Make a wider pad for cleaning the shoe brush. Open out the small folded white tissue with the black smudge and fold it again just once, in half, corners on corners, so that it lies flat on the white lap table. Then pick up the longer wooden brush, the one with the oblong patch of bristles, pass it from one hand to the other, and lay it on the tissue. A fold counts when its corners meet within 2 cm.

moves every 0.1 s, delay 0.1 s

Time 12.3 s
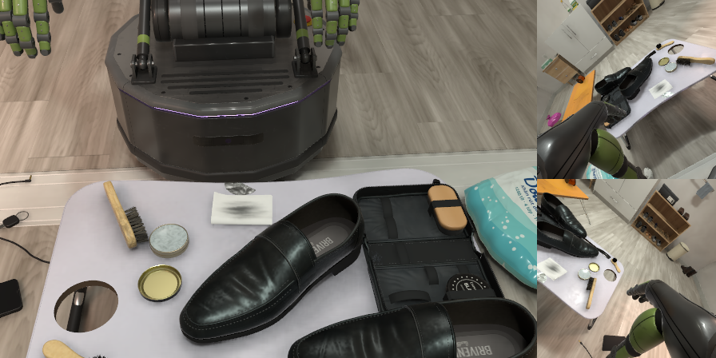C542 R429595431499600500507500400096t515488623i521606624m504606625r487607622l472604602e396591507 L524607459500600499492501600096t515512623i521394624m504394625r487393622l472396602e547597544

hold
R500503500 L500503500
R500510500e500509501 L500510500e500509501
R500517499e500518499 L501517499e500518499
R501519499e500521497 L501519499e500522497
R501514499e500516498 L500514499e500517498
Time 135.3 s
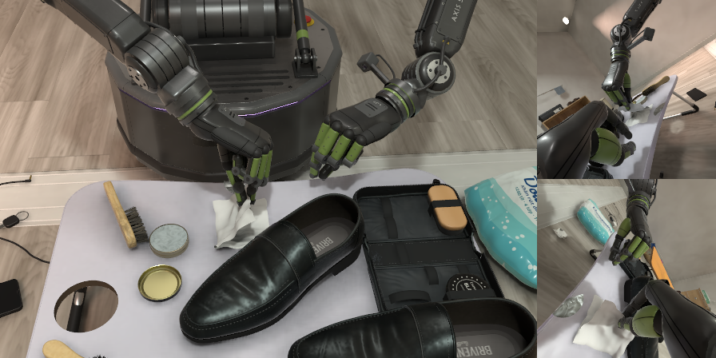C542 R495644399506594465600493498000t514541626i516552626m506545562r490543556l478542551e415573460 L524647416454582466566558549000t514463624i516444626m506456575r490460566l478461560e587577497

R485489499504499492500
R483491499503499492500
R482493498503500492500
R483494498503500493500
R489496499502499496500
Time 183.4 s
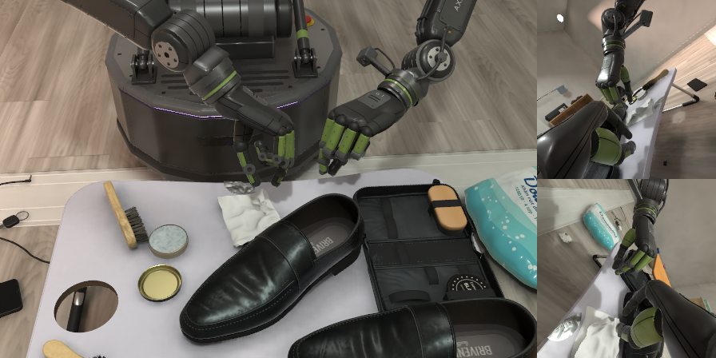C542 R503642406501591460600500504005t515532624i516561625m507544574r490540566l479539560e418573459 L527647418462584461568554550000t515463624i516444626m506456575r490460566l478461560e590576501

R495501493508510490500 Lt500506500i499494500
R493501490509512489500t500504500
R493500490508511489500t500503499i501496499 Lm500500499
R493501491508511489500t500501500i500499500
R493501491509512489500t500504499i501495499m500500499r500500499l500500499
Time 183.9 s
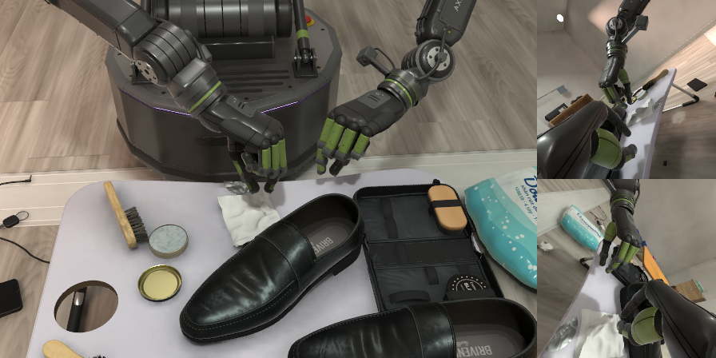C542 R501643403510595470598485487000t515537624i516557625m507544574r490540566l479539560e416575461 L527646418462584461568554550006t515468624i515438625m506456575r490460566l478461560e590576501

R494502492509512489500t501510497i502490497m500500497r500500497l500500497
R494502492508511489500t500498500i500501500m499500500r500500501l501500500 L499499500
R495503492508511489500t499497501i499504501m500500501r500500501l500500501 L492496497501500501500
R497503492509512489500m500500502 L485493494502501501500
R499504493509512489500 L478491492503502501500
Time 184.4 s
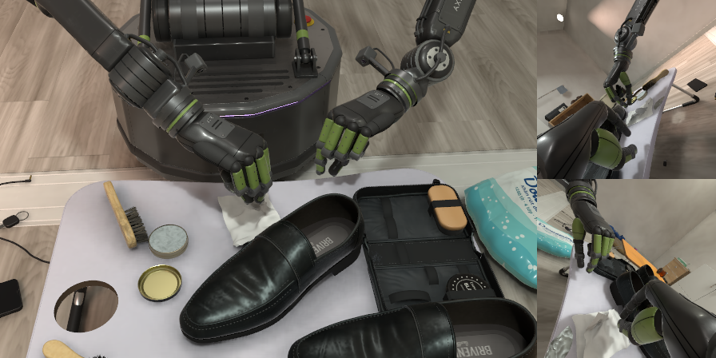C542 R498645398525595482588470462000t515538623i517555625m506544573r490540566l479539559e417580465 L526646417461584462568554550006t515468624i515438625m506456574r490460566l478461560e590576501

R500505493508511489500 L474489491503502501500
R501507495508511489500 L471489489503502501500
R501507495508511489500 L473490489503502501500
R501510496505508492500 L476494489
R501512498502504496500 L482497490
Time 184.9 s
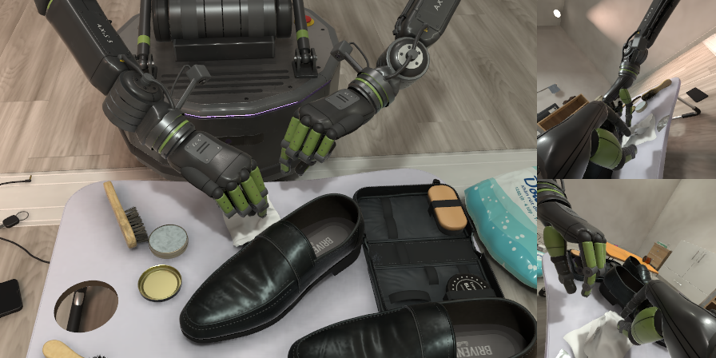C542 R499648395541591491570462439000t515537624i516556625m506544574r490540566l478539559e423585469 L512641412458585468568552551006t515468624i515438626m506456574r490460566l478461560e585574491

R501507500 L490498495
hold
R500499500500500500500
L500499500
hold
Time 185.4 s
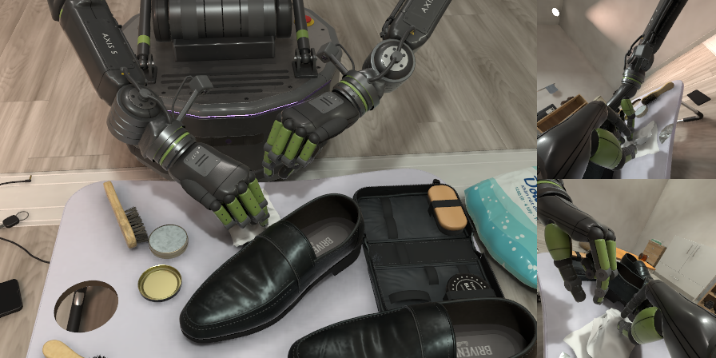C542 R500652395544589492566461436000t515537624i516556625m506544574r490540566l478539559e427586470 L507641410458585469569552551006t515468624i515438626m506456574r490460566l478461560e582574488

hold
R499499500
R499501500
R500502500
R500502501
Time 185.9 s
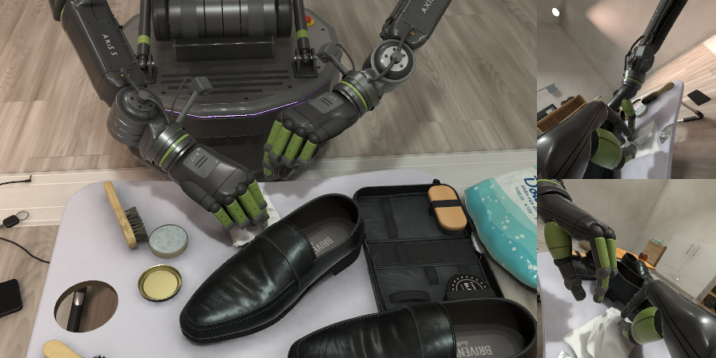C542 R500652395544589492566461436000t515537624i516556625m506544574r490540566l478539559e428586470 L507641410458585469569552551006t515468624i515438626m506456574r490460566l478461560e582574488

R500502501
R500503501
R500502500
R500502500
R499503500
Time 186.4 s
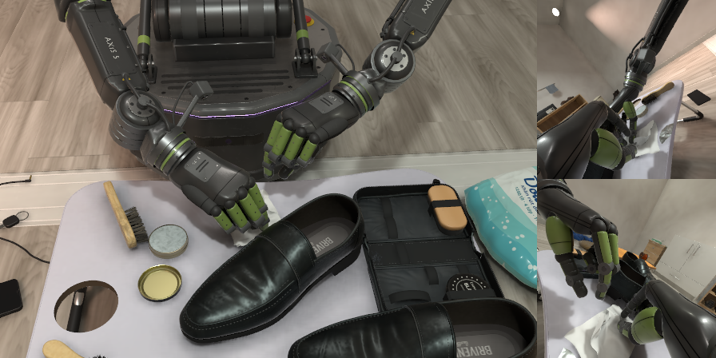C542 R500654395545589492566461436000t515538624i516556625m506544574r490540566l478539559e430586470 L507641410458585469569552551006t515468624i515438626m506456574r490460566l478461560e582574488

R500499500
Rt500497501
Rt500497501
R499499501
Rt500497501
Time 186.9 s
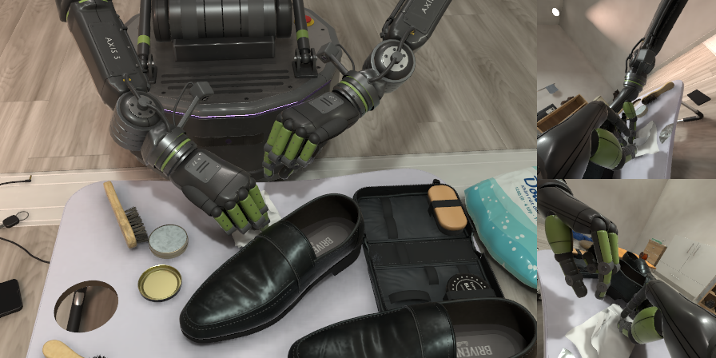C542 R500654395544589492566461436000t515538624i516556625m506544574r490540566l478539559e431586470 L507641410458585469569552551006t515468624i515438626m506456574r490460566l478461560e582574488

hold
Rt499497501
hold
hold
R499501500
Rt499496501
hold
R500501501
Rt498495501
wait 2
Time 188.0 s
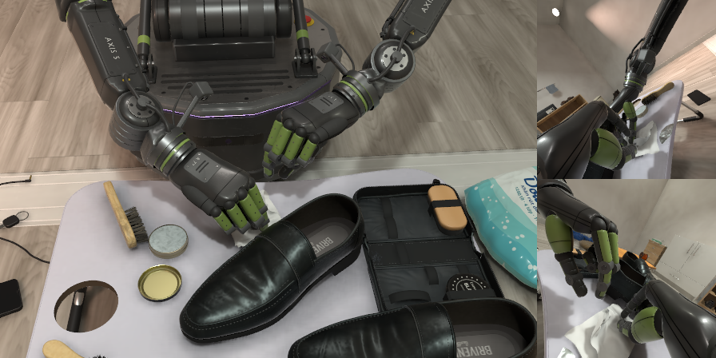C542 R500654395544589492566461436000t516539624i516556625m506544574r490540566l478539559e431586470 L507641410458585469569552551006t515468624i515438626m506456574r490460566l478461560e582574488

Rt498494501 L495504496
L490509492
L489510492
Rt498494502 L492509494
L495508496
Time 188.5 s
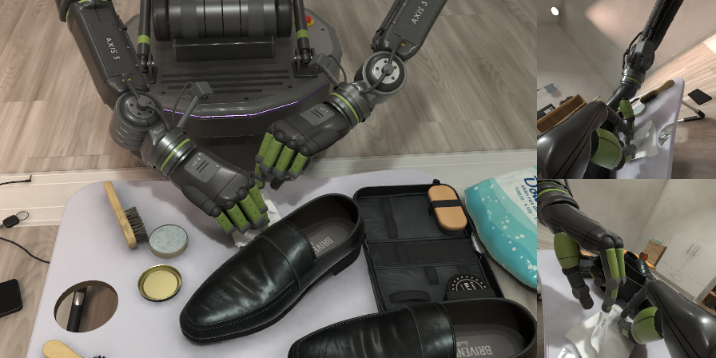C542 R500654395544589492566461436000t515538624i516556625m506544574r490540566l478539559e431586470 L504645407458585469568552551006t515468624i515438626m506456574r490460566l478461560e576577485

Rt498493502 L496506497
L497503498
L499502499
hold
Rt497493501
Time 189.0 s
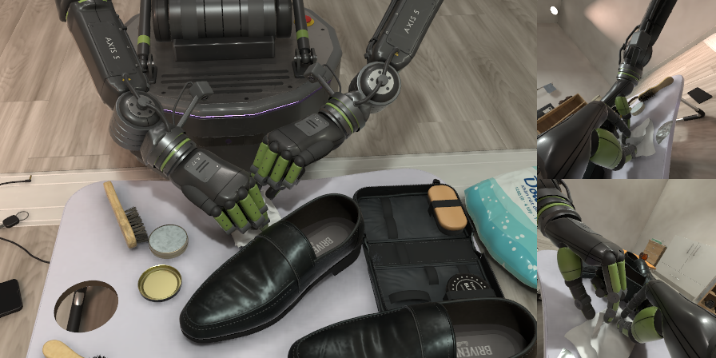C542 R500654395544589492566461436000t515538624i516556625m506544574r490540566l478539559e431586470 L502648406458585469569552551006t515468624i515438626m506456574r490460566l478461560e573578484

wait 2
Rt497493501 L499499500t500498499i500503499
L499500500t501493498i501507498m500500498r500500498l501500498
Lt500496500i500504500m500501500r501500500l501500500
Rt497493502 Lt500499501i500502501m500500501
Lt500500501i500501501r500500501l500500501
Rt497492502 Lt500502500i500501500
Lt500496499i501505498m500500499r500500499l500500499
